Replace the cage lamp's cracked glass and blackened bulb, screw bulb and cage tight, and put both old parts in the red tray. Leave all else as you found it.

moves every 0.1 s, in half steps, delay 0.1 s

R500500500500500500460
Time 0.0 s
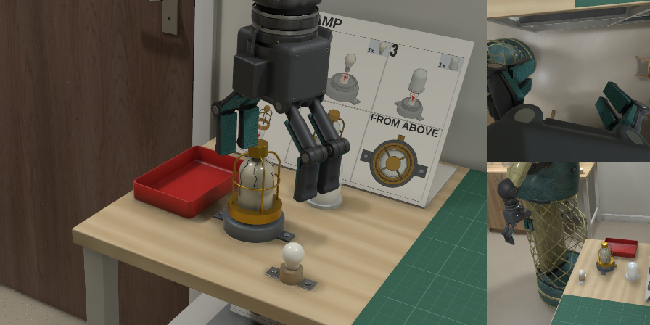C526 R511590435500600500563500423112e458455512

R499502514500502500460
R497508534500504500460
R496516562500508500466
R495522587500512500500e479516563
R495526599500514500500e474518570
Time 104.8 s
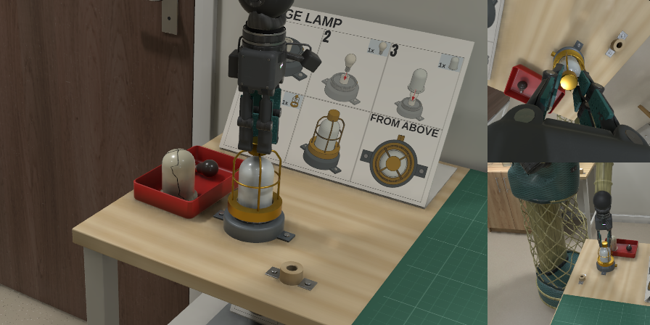C526 R511625535500600500472500404029e435477564

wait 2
R498500500500490500513
R498502500500476500500
R498502500500444500500e523478468
R500500500500410500500e533462445
R500498500500394500500
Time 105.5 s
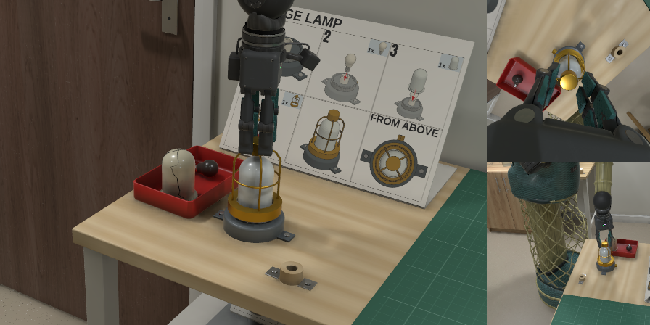C526 R510625535500600500494500400042e437474561

R500498500500392500500e537462434
R498498502500392500500e541462429
R500498500500392500500e541468429
R500500500500394500500e538474430
R500498500500394500500
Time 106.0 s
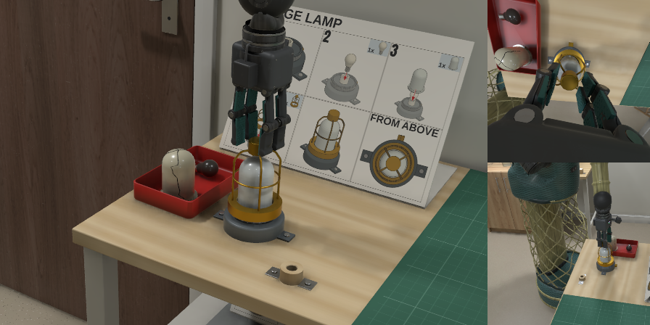C526 R510625535500600500582500443042e448464542

R500498500500394500500e536480434
R500498502500394500500
R500498500500396500500e533488437
R498500500500396500500e524492452
R498500500500398498500
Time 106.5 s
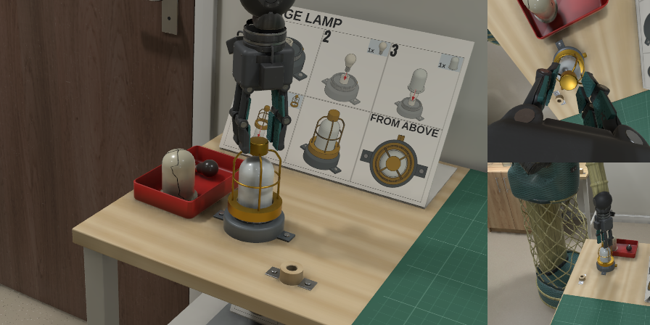C526 R511625535500600500592500540042e457460525

R500498502500398498500
R500498502500398500500
R500500500500400500500
R500500498500398500500
R498498500500398500500
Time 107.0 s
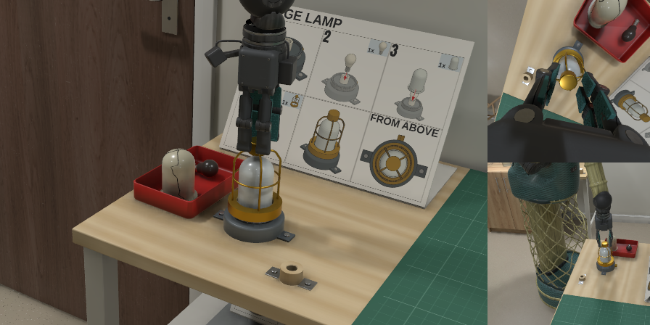C526 R511625535500600500518500598042e459459521

R498498502500398498500
R500500500500400498500
R500500500498398500500
R500500500498398500500
R500498502500418500500
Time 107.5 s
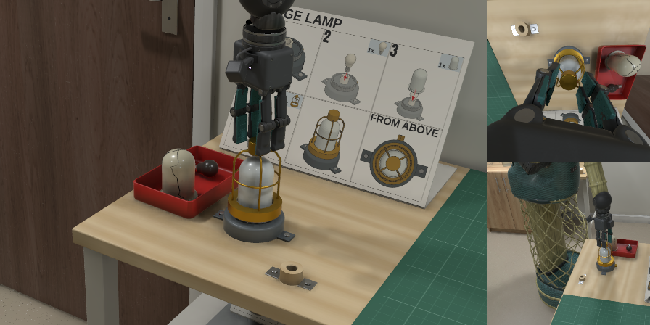C526 R511625535500600500429500570042e458459521

R498498500500458500500
hold
R500500500
hold
R500500500500504500481e496500509
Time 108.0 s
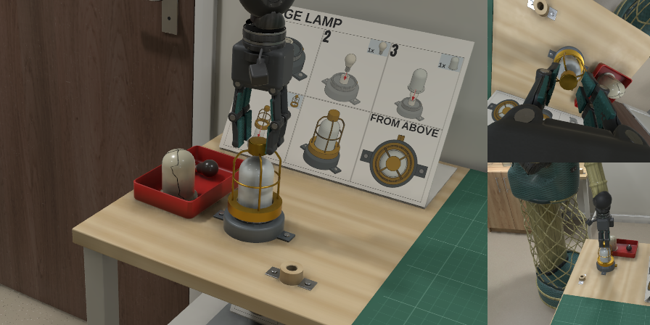C526 R511625535500600500408500538042e458459521

R500500500500512500500e493502517
R498500502500530500500e483504533
R500500502500560500500
R500500502500586500500
R498500500500598500500
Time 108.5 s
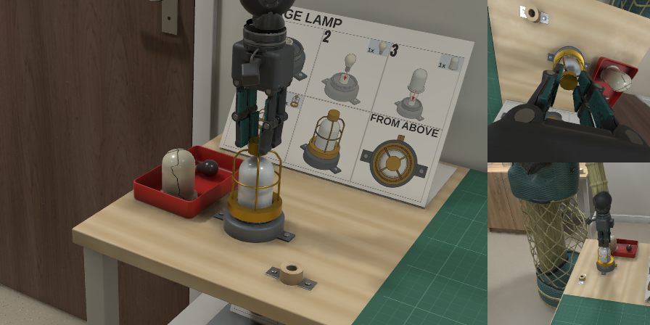C526 R511625535500600500420500560029e455460528

R498502500500600500500
R498502500498596500500e462526570
R498502500498594502500e468526561
R498502500498596502500e468528559
R498502500498600502500
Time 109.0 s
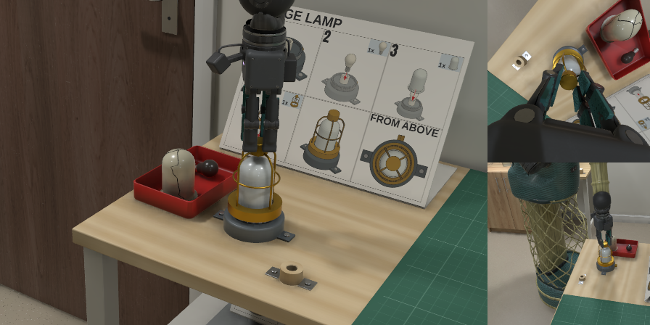C526 R511625535500600501501499600029e447465544

R498502500498602502500e459540573
R498502500498604502500
R498504500498598502500e463544564
R498504500498590502500e475536546
R498504500498588502500e490516518
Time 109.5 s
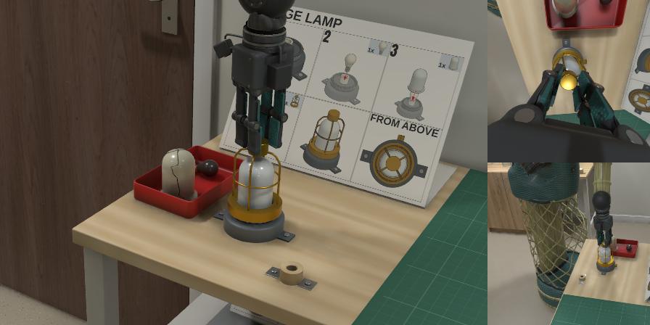C526 R511625535500600501583499556029e437474561

R498504500498586502500e496508509
R498504500500586502500e499506506
R498504500500586502500e501508506
R498504500500586502500e504502499
R498504500500586502500e505500497
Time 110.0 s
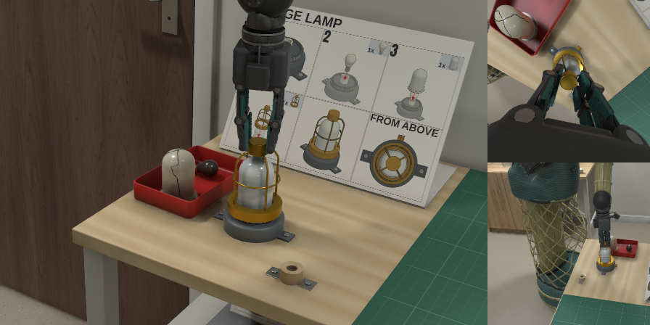C526 R511625535501600500597499476029e435477564

R498504500502586502500e504502499
R498504500502586502500e509498494
R498504500502586502500e507500495
R498504500502586502500e507500495
R498504500502586502500e504504501
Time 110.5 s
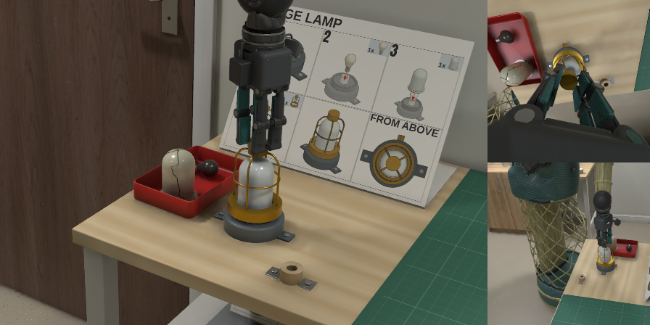C526 R511625535501600500547499412029e435477564

R498504500502588502500e504502499
R498504500502570502500e502504502
R498502500502536502500
hold
hold
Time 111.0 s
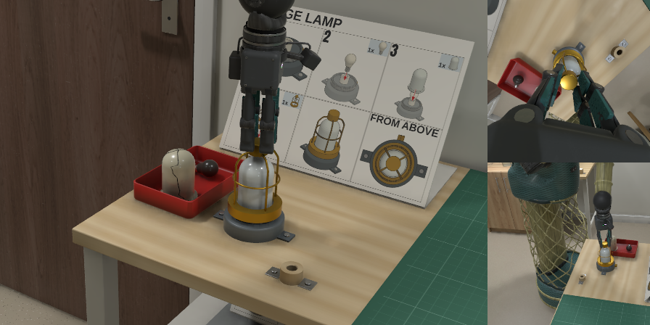C526 R511625535500600500484500401029e434478566

R498502500500490500513
R498502500500478500500
R498502500500446500500e523476468
R500500500500414500500
R502498498500400500500e536460442
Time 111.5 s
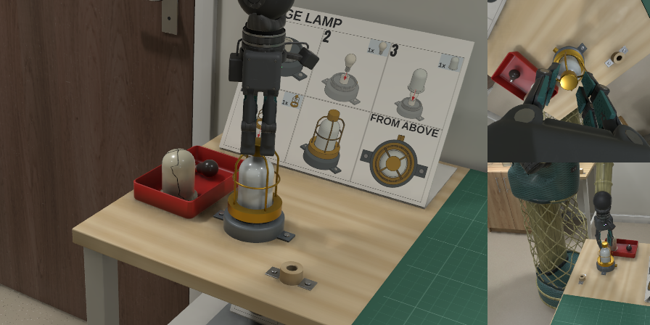C526 R510626535500600500504500400042e436476562

R500498500500398500500
R500498502500398500500e536462434
R498498500500398500500
R500498500500398500500e538468430
R500498500500398500500
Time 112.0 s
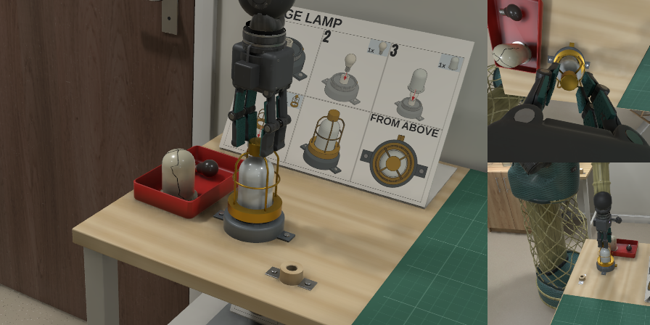C526 R511625535500600500585500447042e446466546

R500498502500400500500e535478436
R500500502500398500500
R500498500500398500500
R500498500500398500500e531488437
R498500500500400500500e527492448
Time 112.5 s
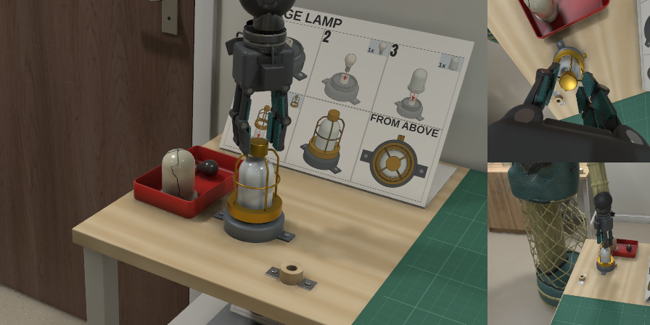C526 R511625535500600500591500541042e455460529

R500500500500400500500
R500498502500400500500
R500498502500398498500
R498500500500398498500
R498500498500398500500
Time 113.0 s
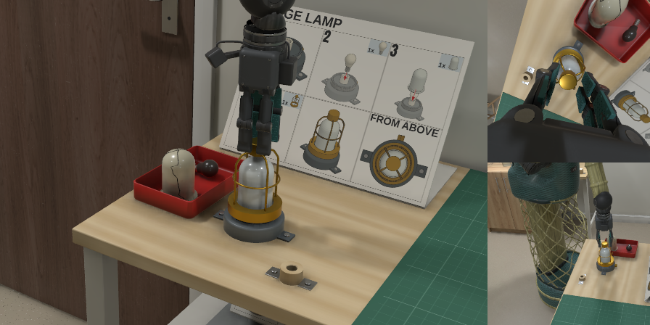C526 R511625535500600500517500598042e458459522

R500500500500398500500
R500498500500400500500
R500498500500400500500
R500500500500404500500
R500500500500442500500
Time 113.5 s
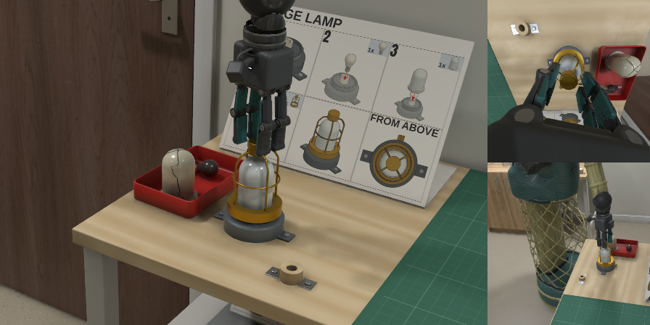C526 R511625535500600500428500569042e459459521

R500500500500480500500
hold
hold
R498498502500508500481e490502518
R498500502500520500500e481504535
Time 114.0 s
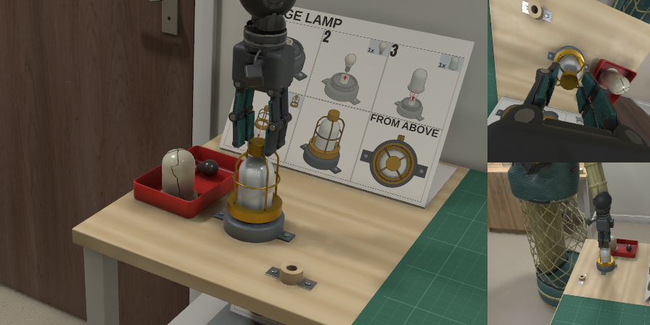C526 R511625535500600500412500548042e459459521

R498500502498548500500
R500500500498576500500
R500502500500592500500
R500502500500600500500e467518563
R500502500498598500500
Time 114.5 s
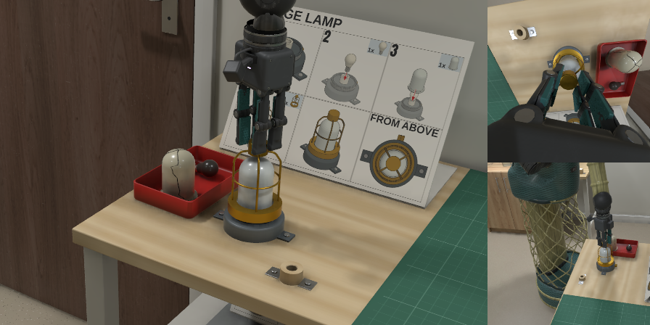C526 R511625535500600501449499586029e453462533

R500502500498592500500e465524564
R498502500498594500500e471522555
R498502500498598502500e468528561
R498502500498600502500
R498502500498600502500e459544573
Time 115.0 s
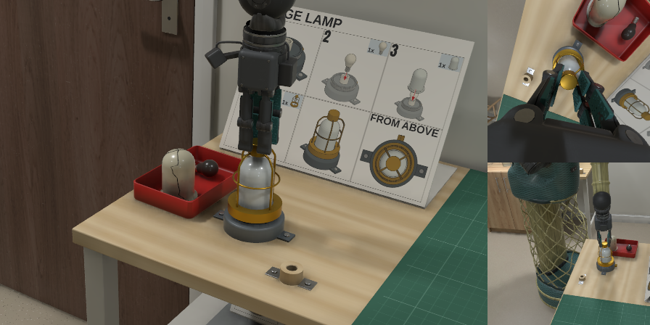C526 R511625535500600501530499595029e445467548

R498504500498600502500e463544566
R498504500498594502500
R498504500498590502500e475534544
R498504500498588502500e492516519
R500504500500588502500e498508508
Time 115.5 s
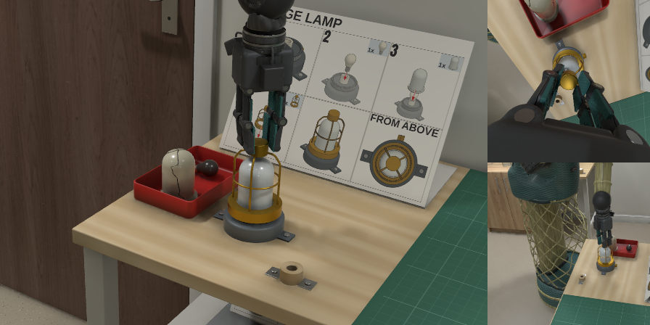C526 R511625535501600501594499533029e436477563

R500504500500590502500e504500499
R500504500500588502500e507498493
R500504500500588502500e505500497
R500504500500588502500e505498495
R498504500502590502500e502506502
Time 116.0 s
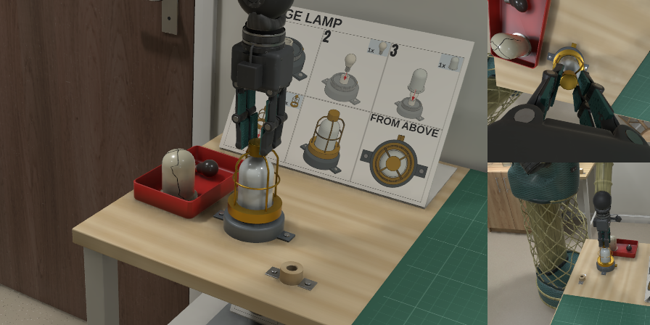C526 R511625535501600500583499444029e435477564

R500504500502588502500e502504502
R500504500500588502500e507498495
R498504500500588500500e505498497
R498504500502586500500e505496495
R500504500502564500500e507498493
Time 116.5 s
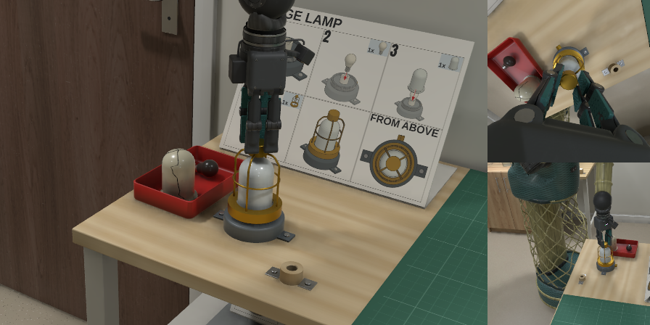C526 R511625535500600500520500402029e435477564

R500504500500530500500
hold
hold
R500500500500500500500
hold
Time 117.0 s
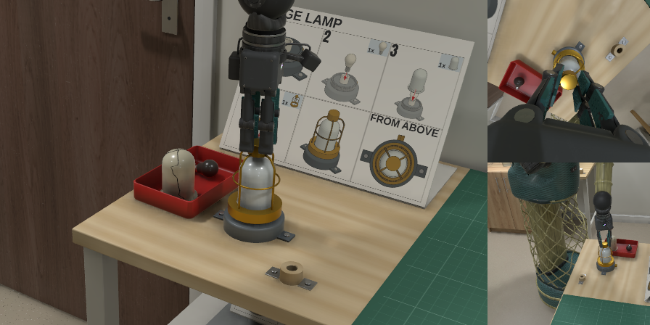C526 R511625535500600500481500402029e435477564

hold
hold
R500502500500490500513
R500502500500476500500
R498502500500442500500e523478468
R500500500500408500500
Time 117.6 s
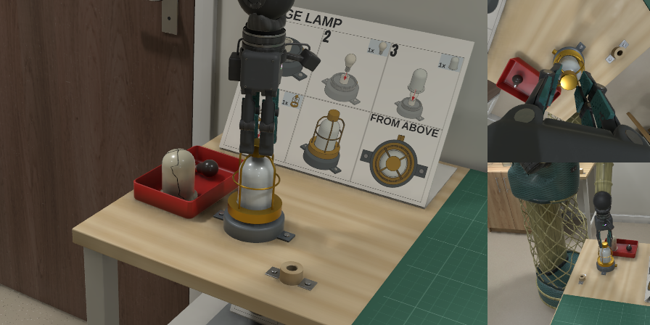C526 R511626535500600500489500401042e436477563

R500498500500396500500e537460438
R498498500500392500500
R500498500500392500500e540462430
R500500500500394500500e541468429
R500498500500394500500e539472428
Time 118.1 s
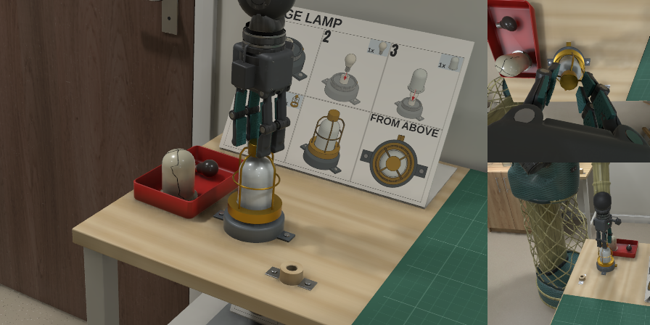C526 R511626535500600500575500434042e445467547

R500498500500392500500
R500498502500394500500e536480434
R498500502500394500500
R500498500500396500500e533486437
R500498500500398498500e526492452
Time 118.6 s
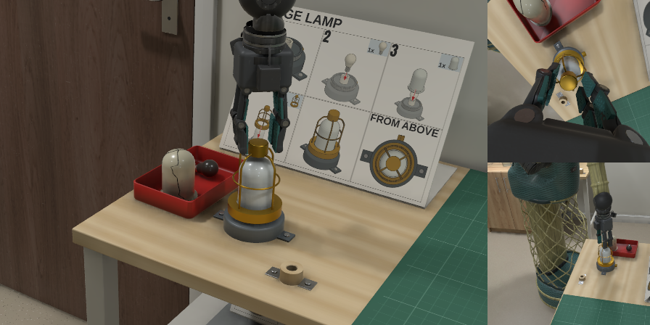C526 R511626535500600500595500530042e455461529

R500500500500400498500
R498500502500398500500
R498498502500398500500
R500498500500398500500
R500500498500400500500
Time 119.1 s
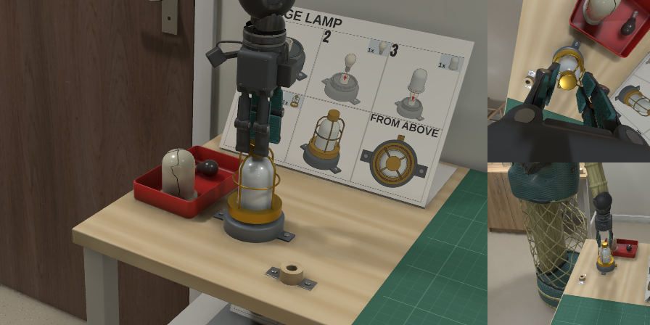C526 R511626535500600500527500596042e459459521

R500500500500398500500
R500500500500398498500
R498500500500398498500
R498498500498420500500
R500498500498464500500
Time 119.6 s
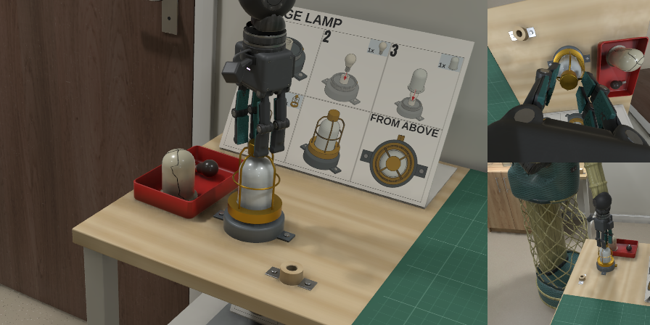C526 R511626535500600500436500577042e459459521

R500500502500492500500
hold
hold
R500500500500508500476e491502515
R500500500500520500500e484504529
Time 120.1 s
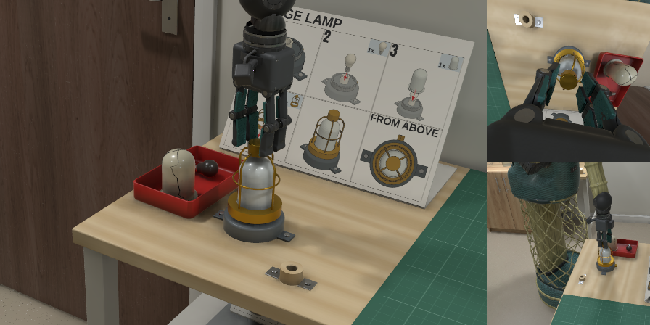C526 R511626535500600500424500565042e459460522

R498500502500546500500
R500498500500572500500
R500500500500588500500
R498500502500596500500
R498500502498598500500e464522568
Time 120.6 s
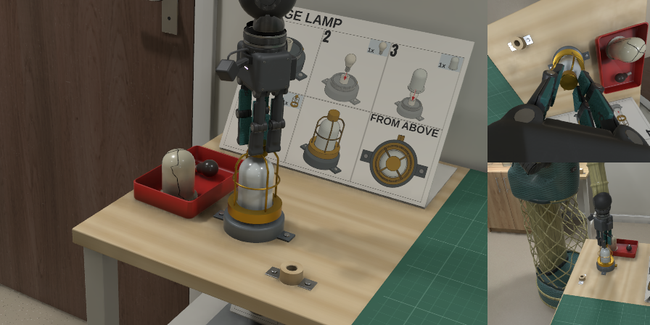C526 R511626535500600501466499594029e453462533

R498500500498598502500
R498500500498594502500e468526561
R498500500498592502500
R498500500498592502500e463534566
R498502500498594502500
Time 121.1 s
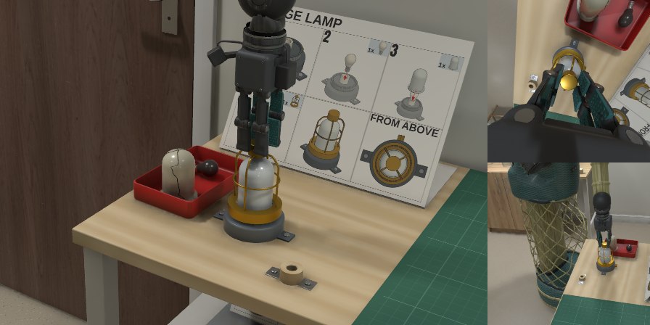C526 R511626535500600501547499588029e445467548

R498502502498598502500e460544568
R498502502498598502500
R498502500498594502500e472538551
R498502500498590502500e492516519
R500502500500586502500e499506506
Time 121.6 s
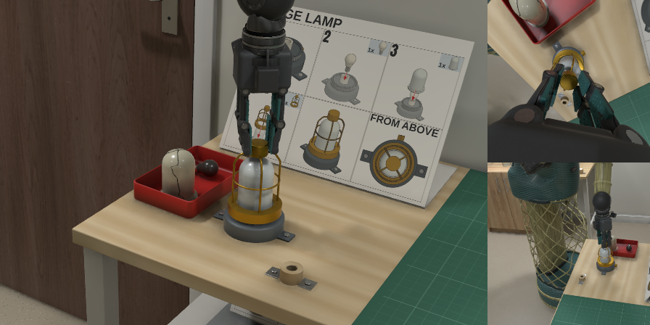C526 R511626535501600501600499507029e436477563

R500502500500586502500e500504502
R500502500500584502500e502502500
R500502500502584502500e511492486
R500502500502580502500e523476466
R500502500502574502500e529468455
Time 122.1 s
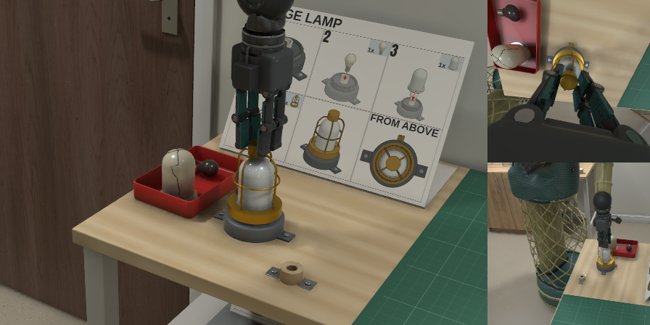C526 R511626535501600500573499432029e436477564

R500502500502566502500e522480470
R500502500502558502500
R500502502502554500500e495512515
R500502502502548500500
R498502500502542500500
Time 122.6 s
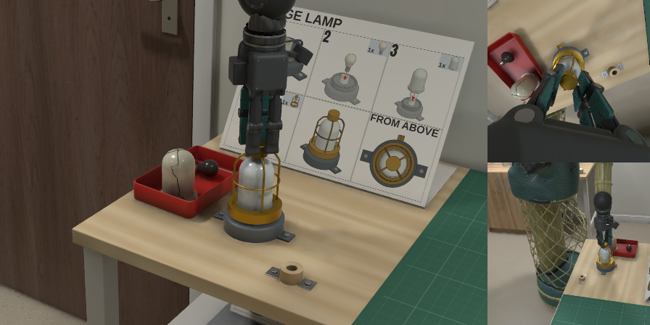C526 R511626535500600499521499402029e438475561

R498502500502528500500
hold
hold
R498500500500502500540
R498500500500502500540
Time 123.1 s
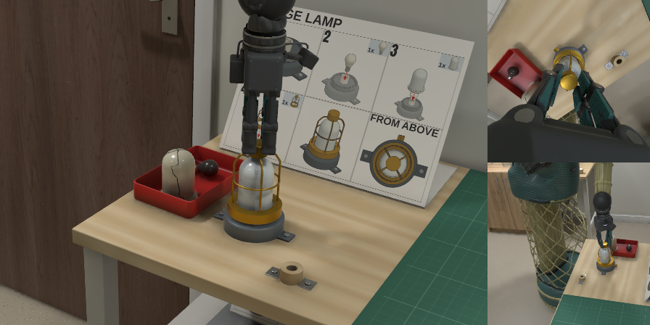C526 R511626535500600500502500400029e436477563

R498498500500502500540
R500492500500500500534e496494497
R500476500500492500500e498474479
R498458500500480500500e496452460
R491440496500454500500e485436452
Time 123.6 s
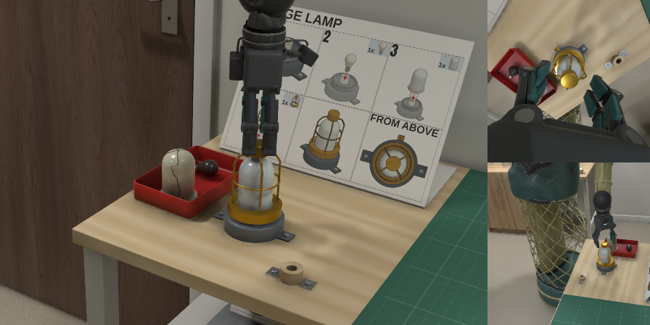C526 R511624535500600500504500400075e436474561

R480428496500428500500e472426446
R471426494498416500500e467424440
R469430494498418500500e463428440
R473442495500436500500
R478458496500458502500
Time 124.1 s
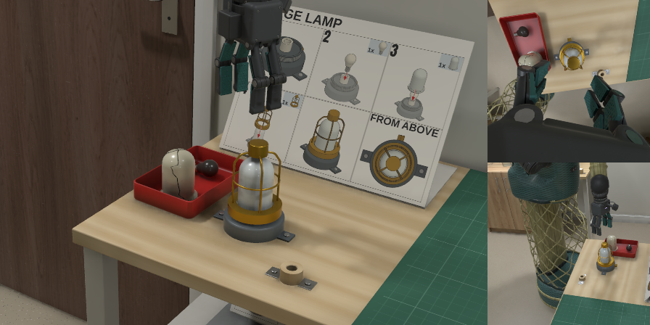C526 R505605534501600500562499422075e428455546

R486480499500480502500
hold
hold
R500500498500500500500
hold
